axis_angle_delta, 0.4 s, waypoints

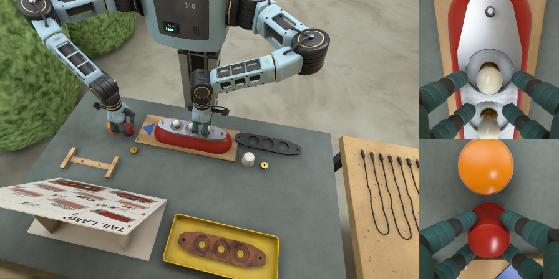R 419 -184 856, 0 0 -100, -100 -1 0, 22, tips 19 -19 130, 19 19 130, -19 19 130, -19 -20 131. L 386 139 916, 0 0 -100, 100 1 0, 42, tips 19 30 131, 19 -28 131, -19 -22 130, -19 22 130. Base. Camera 834 261 1570, -52 -11 -85, -23 97 1

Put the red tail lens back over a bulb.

right position: 0.0 0.0 1.7; rotation: 0.20 0.57 0.80 0.1; gripper: 0.7; thumb: 0.0 0.7 -0.2; index: 0.0 -1.3 -0.5; middle: 0.0 -1.2 -0.4; ring: 0.0 1.6 -0.6
left position: 0.1 0.5 1.8; rotation: -0.41 -0.91 -0.04 0.2; gripper: 4.0; thumb: 0.0 -0.2 0.0; index: 0.0 0.0 0.0; middle: 0.0 -0.6 0.1; ring: 0.0 0.5 0.0
base: 0.0 0.0 0.0
